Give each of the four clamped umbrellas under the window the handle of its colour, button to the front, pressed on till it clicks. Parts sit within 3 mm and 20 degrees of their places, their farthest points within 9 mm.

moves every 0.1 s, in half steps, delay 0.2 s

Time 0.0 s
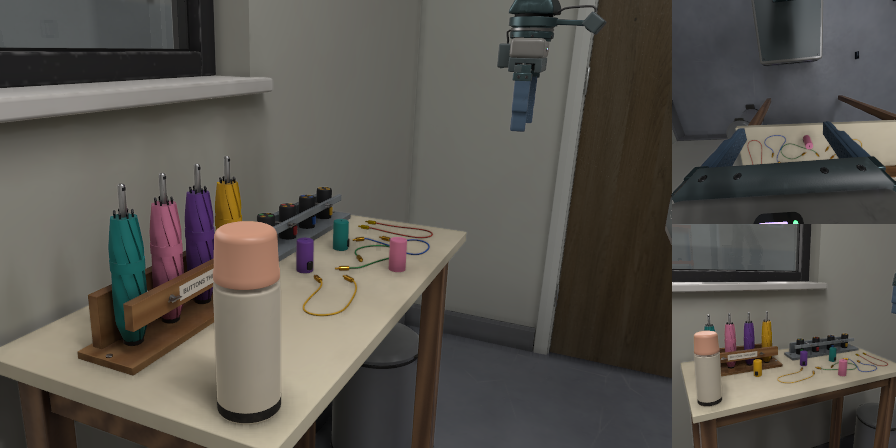C517 R572528487500600499463499407110e629411452

hold
B504500505
B514500517
B527501535
B538502551
R496502498 B547503561
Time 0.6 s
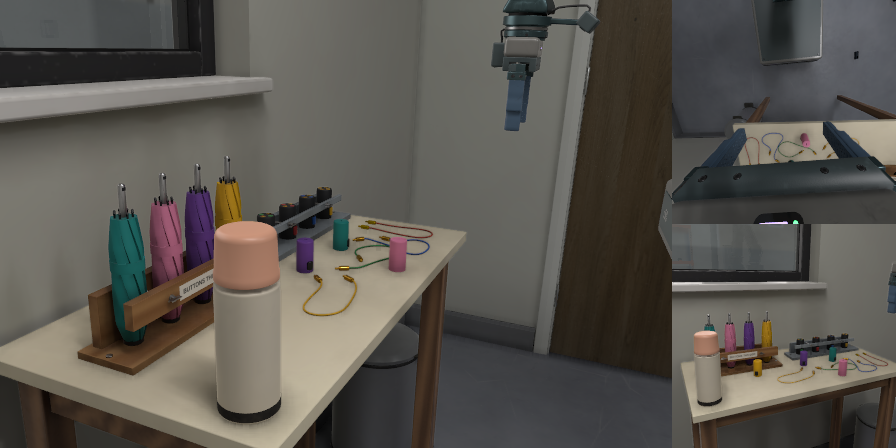C517 R565527485500600499467499406110e623411453

B552503565
B554503566
B551503564
B545503557
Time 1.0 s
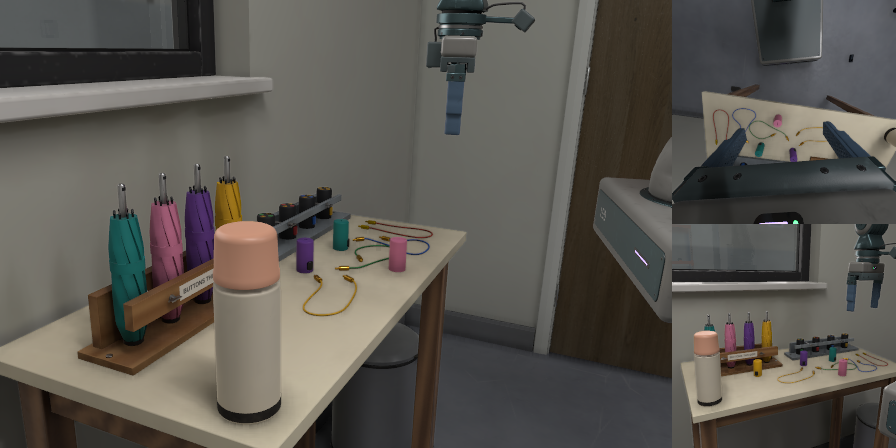C517 R532528470501600499489499401110e599411451

B535502545
R503498501 B524501529
B511501512
R502498503
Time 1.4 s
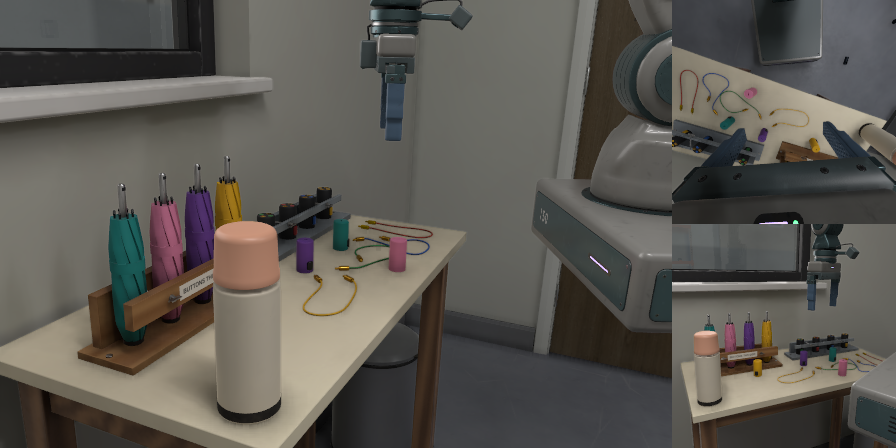C517 R515528458501600499501499400110e582411447

hold
hold
hold
hold
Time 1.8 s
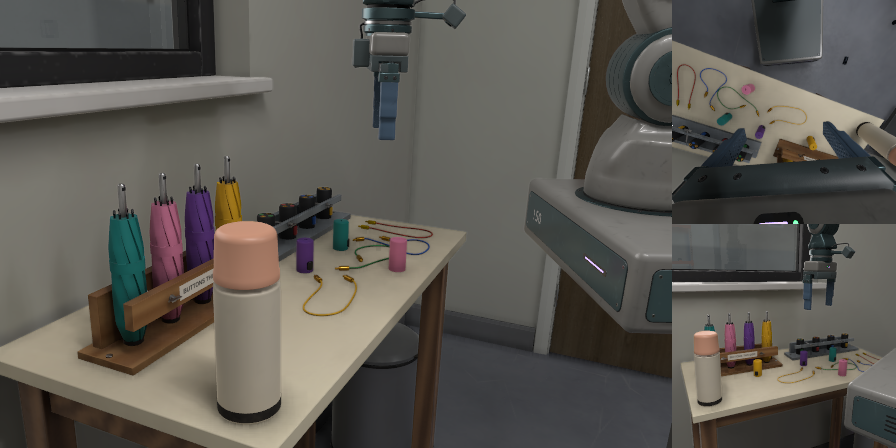C517 R516527458501600499501499400110e582411447

R489508495500504500460 B500500500
R476518489502508499460
R454536478502516499460
R436552468501524502500
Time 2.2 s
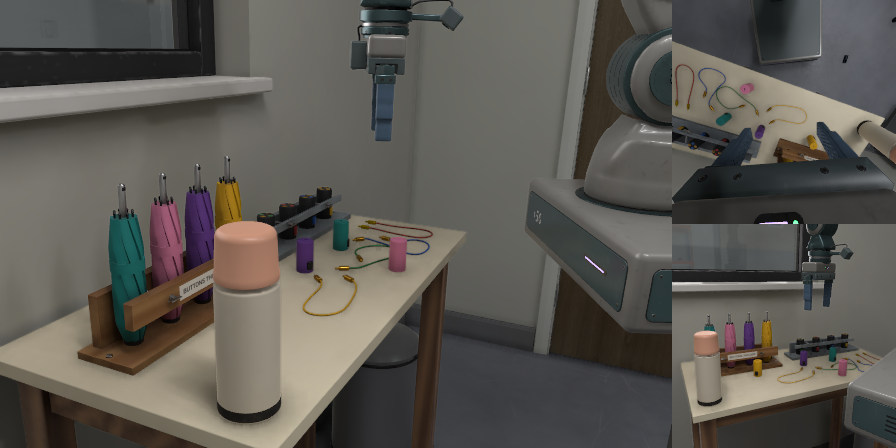C517 R513529457501600500498500400070e579412448

R421566461499526503500
R417572459498528501500
R415576459498530501500
R415578459501530502500
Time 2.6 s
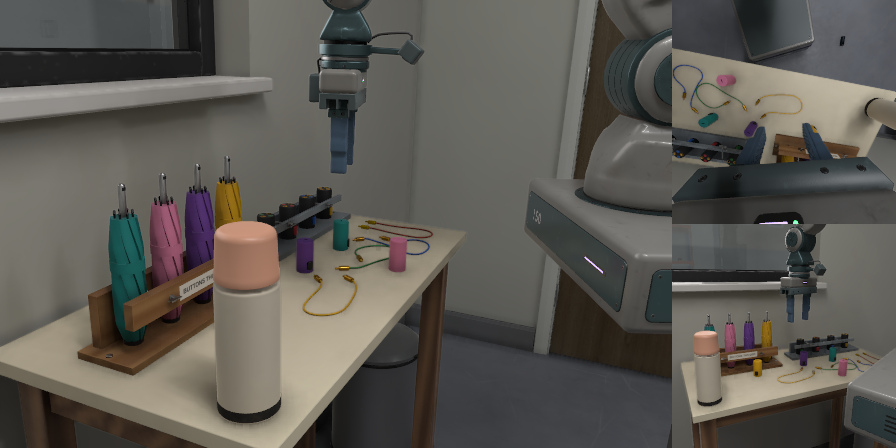C517 R495545448501600500476500403052e558420447

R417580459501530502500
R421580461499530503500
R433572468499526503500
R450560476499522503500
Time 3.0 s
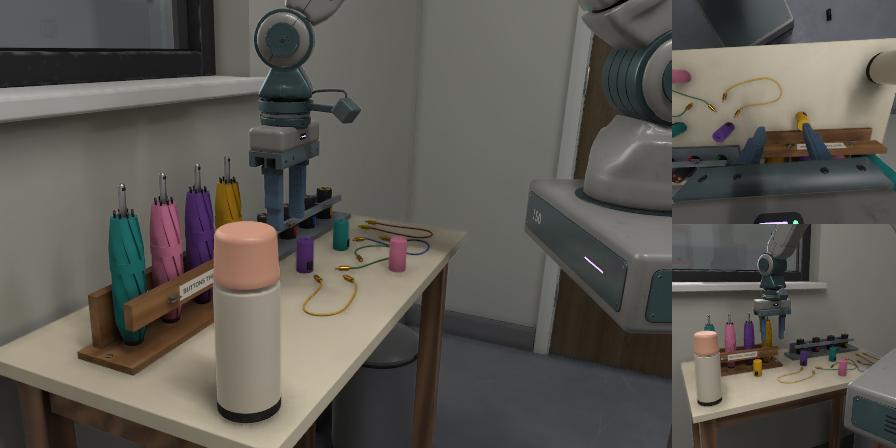C517 R480561440501600500457501410052e537435441

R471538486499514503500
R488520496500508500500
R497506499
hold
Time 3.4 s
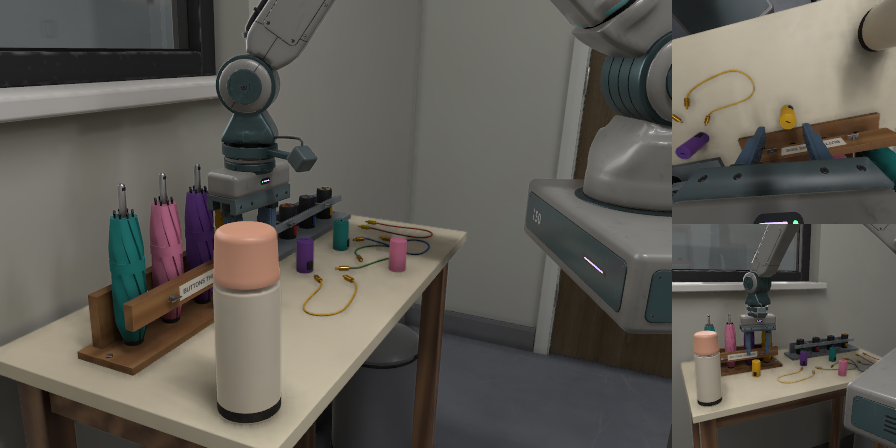C517 R472570436501600500447501415052e529443437

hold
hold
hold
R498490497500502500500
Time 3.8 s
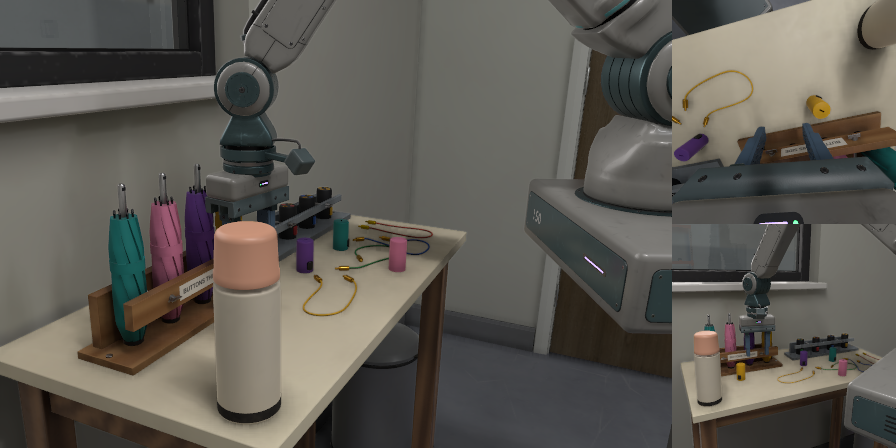C517 R472570436501600500447501415052e529443437

R496478491500506500500
R491470472498512501500
R485472452498516501500
R484498443500518500500
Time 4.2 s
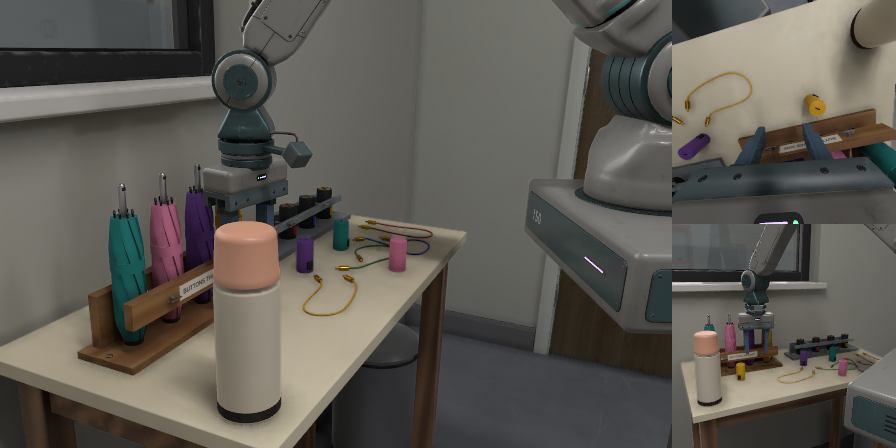C517 R471566432500600500441500419052e530442435

R484526448500518500500
R488530467500512500500
R493516483500506500500
R498506494
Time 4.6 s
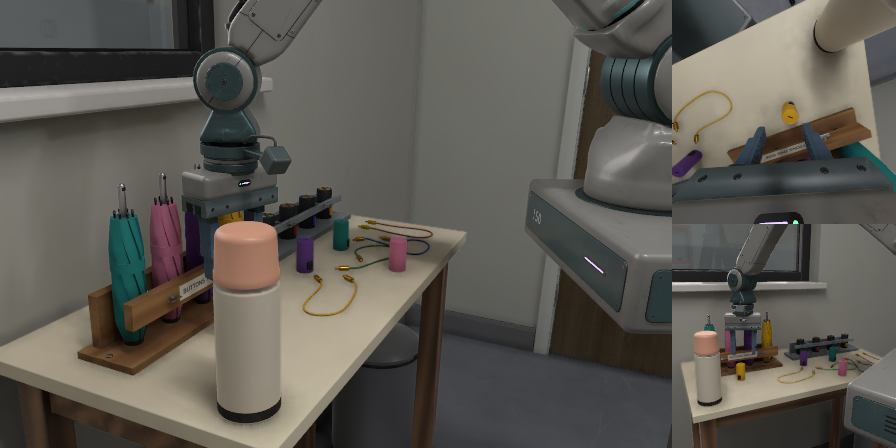C517 R468569423500600500433500426052e528445428

hold
R500500500
hold
hold
hold
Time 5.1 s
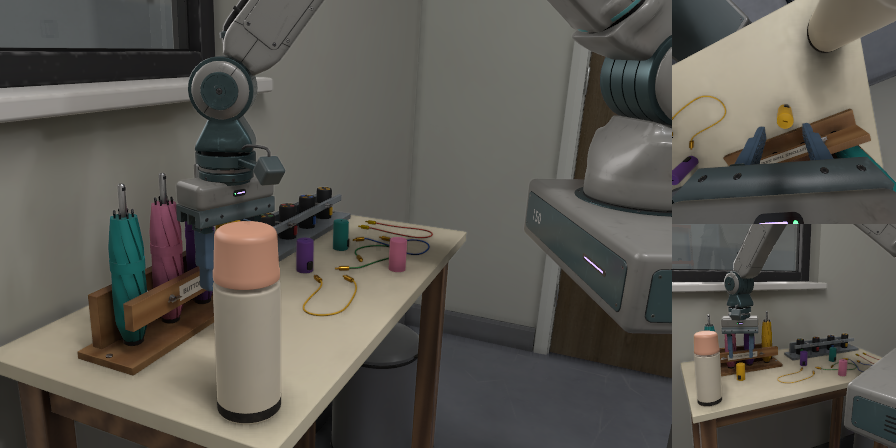C517 R468570422500600500433500426052e528446427

R502512499
R501526497
R502540496
R503548498
R502546499
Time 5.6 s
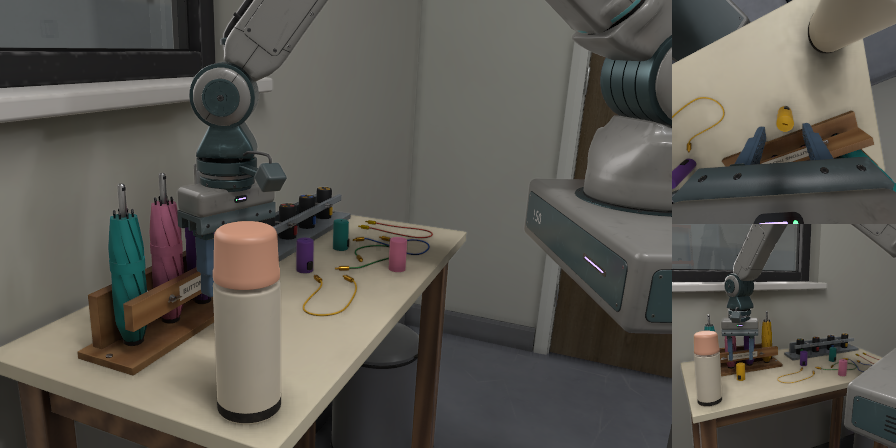C517 R468575422500600500433500426052e526449427

R500540500
R500528500
R500514500
R500504500
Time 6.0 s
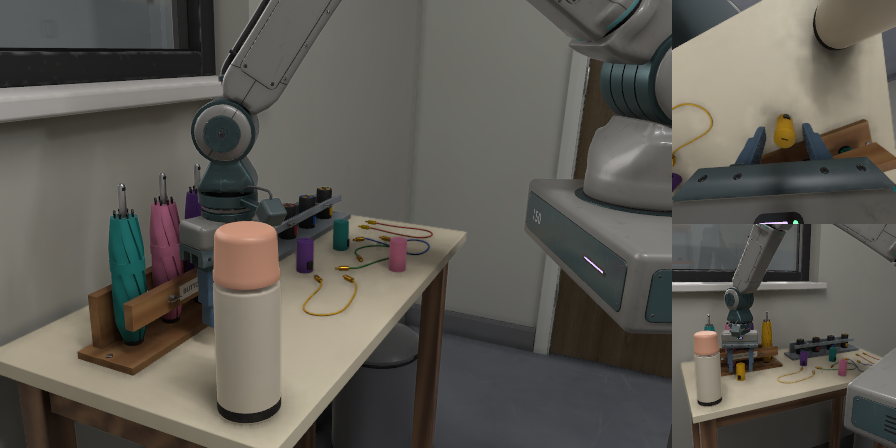C517 R469583421501600500433500426052e522455426

hold
hold
R500500500
R500500500500500500460
R500500500500500500460
R500500500500500500460
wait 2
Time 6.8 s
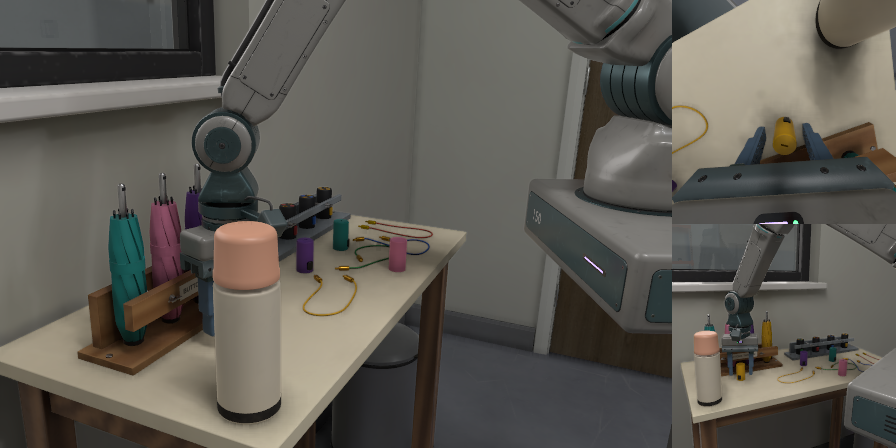C517 R469584421500600500433500426052e522455426

R500500500500500500472
R500498500
R500486500
R501468502500498500500
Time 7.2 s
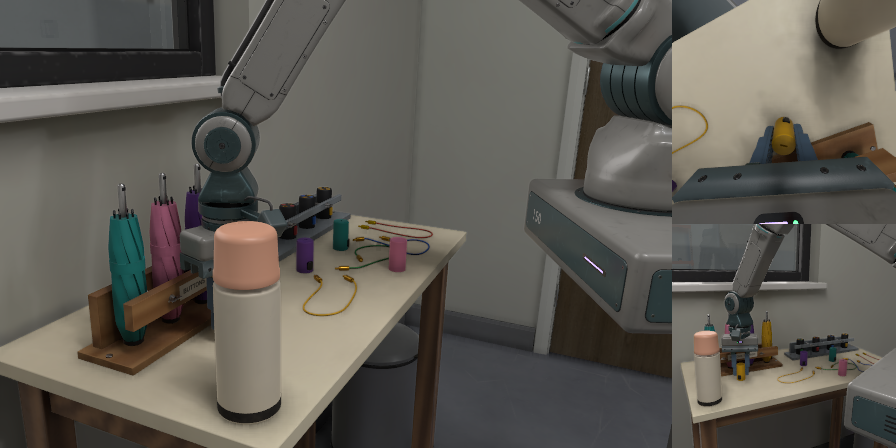C517 R469584421500600500433500426027e522455426

R501436504500492500500
R499408506500486500500
R498388511500478500500
R497380521502472499500
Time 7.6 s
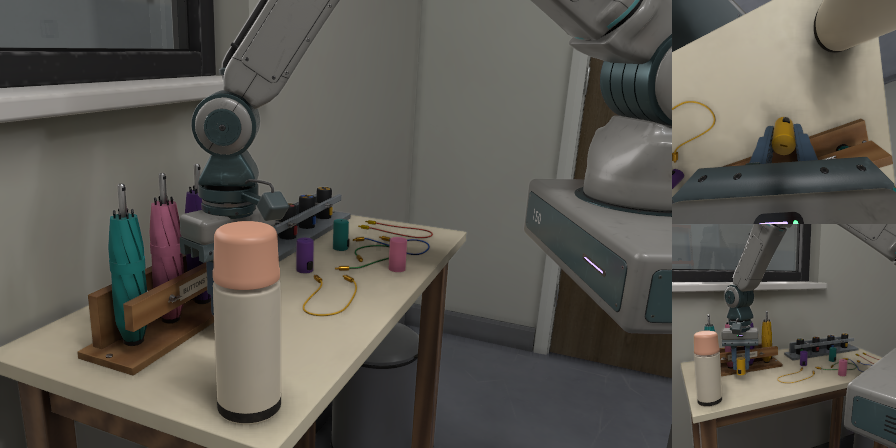C517 R468574422500600500436500423027e528447428

R493380536502468499500
R490386550500468500500
R485400570500468500500
R482412589502468499500
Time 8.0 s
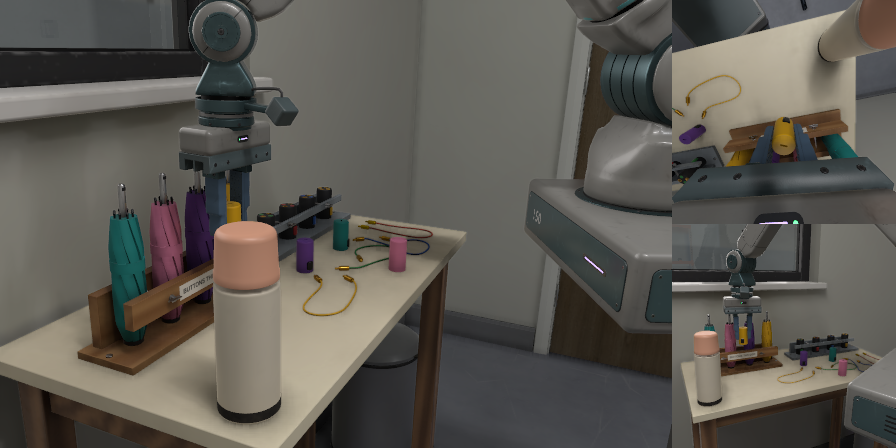C517 R467545429500600500456500410027e538434435

R479424598501468497500
R480432600500468500500
R484442588500472500500
R487450567502476499500
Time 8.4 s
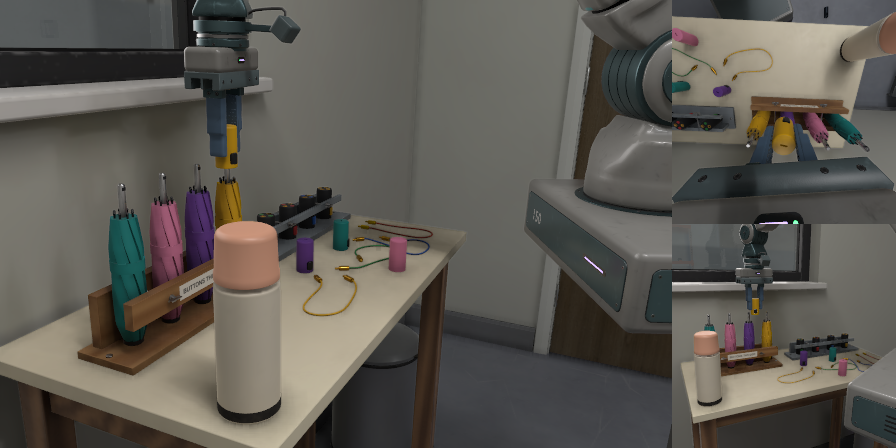C517 R463529447500600500477500403027e542430446

R489468541502484499500
R494484521500492500500
hold
hold
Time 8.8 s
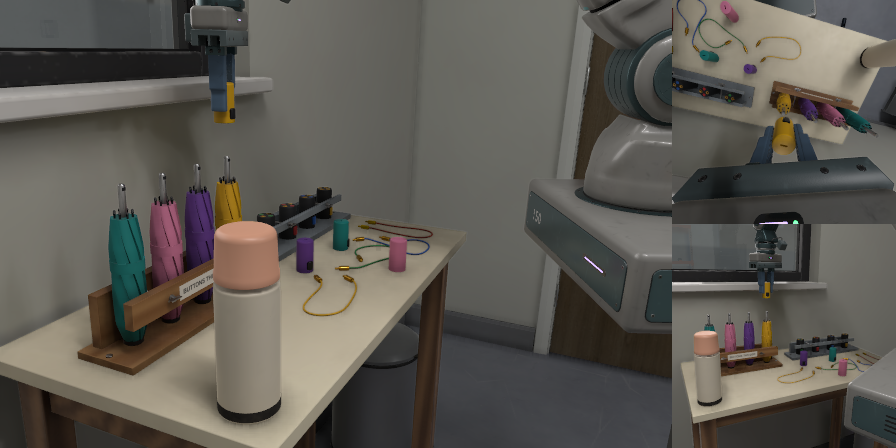C517 R460520460500600500493500400027e542430451

R500500500
hold
hold
hold
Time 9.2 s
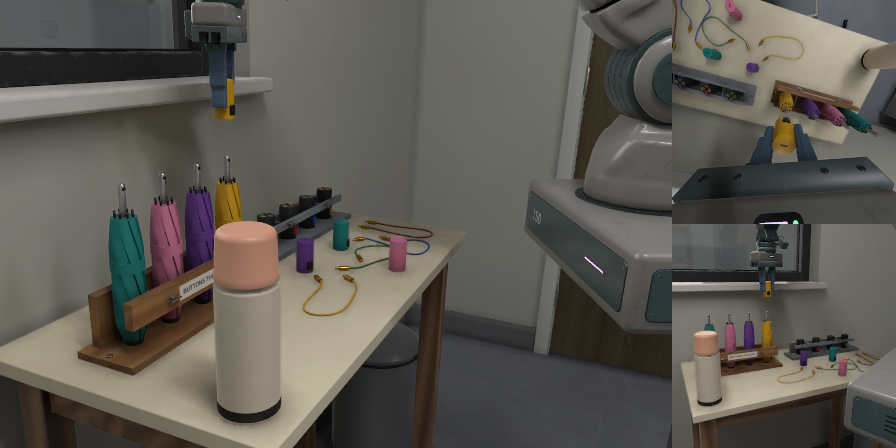C517 R460520460500600500493500400027e543430451

R501512497
R501524494
R503534493
R502538496
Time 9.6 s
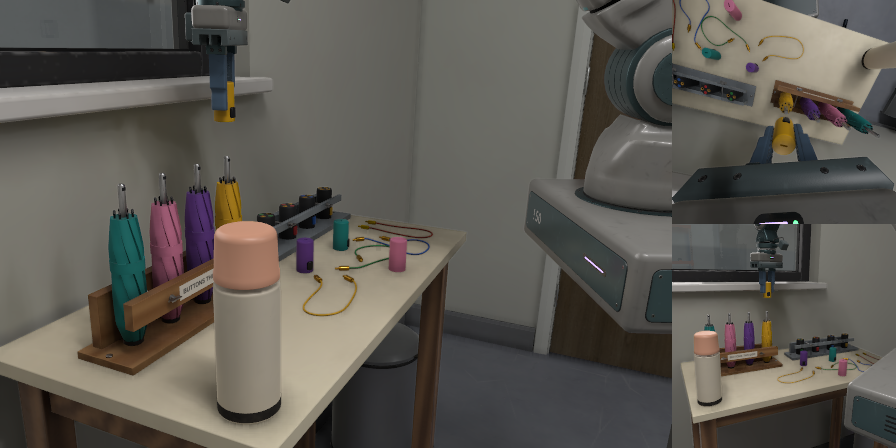C517 R460523460500600500493500400027e542430451

R502536499
R500530500
R502526499
R502522499
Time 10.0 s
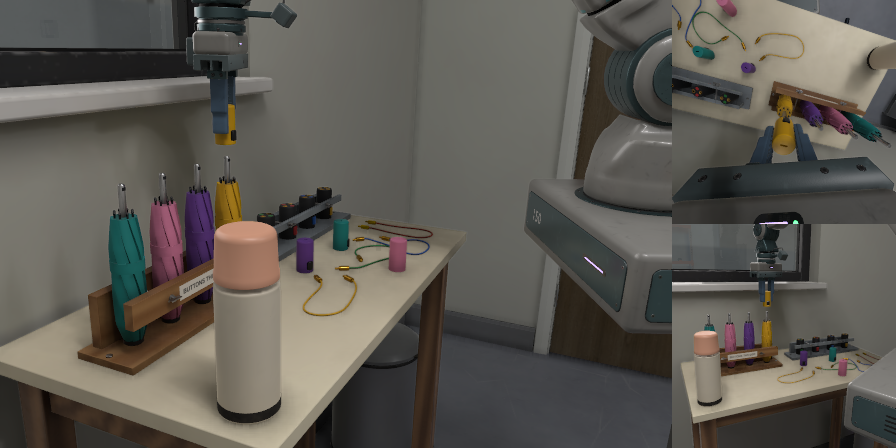C517 R460530459500600500493500400027e540432451

R500520500
R498520501
R500516500
R500512500
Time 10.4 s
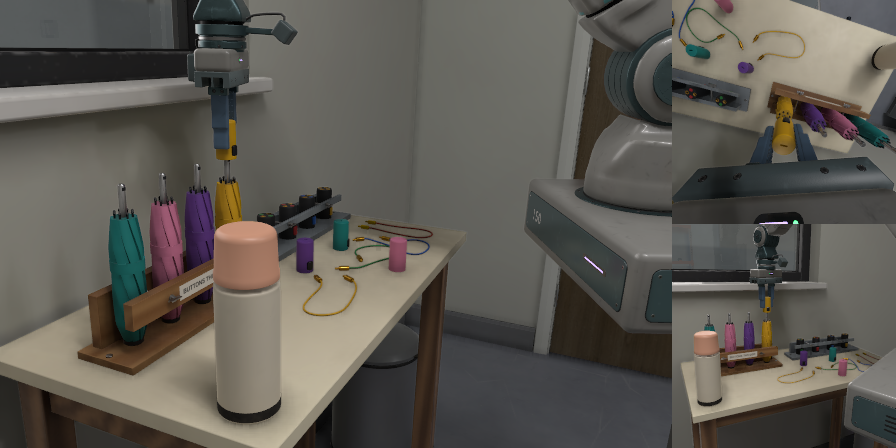C517 R461535459500600500493500400027e538434451

R500510500
R498508501
hold
hold
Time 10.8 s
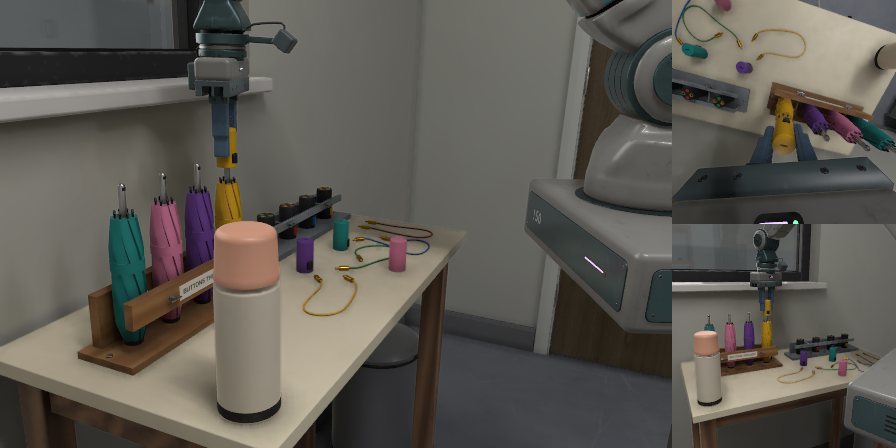C517 R461537459500600500493500400027e537434451

R500516500
R500526500
R500532500
R500536500
R500538500
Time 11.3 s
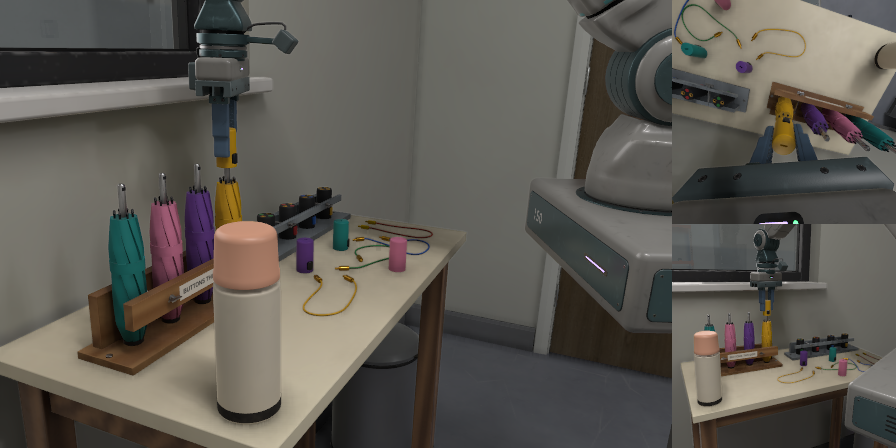C517 R461537459499600500493500400027e537434451

hold
hold
R498518501
R498500501
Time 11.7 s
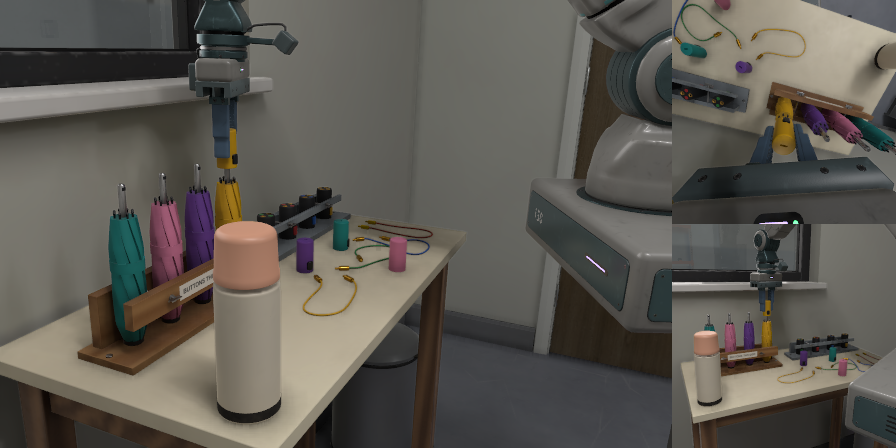C517 R461537459500600500493500400027e537435451

R500498500
hold
hold
R498496501500500500525
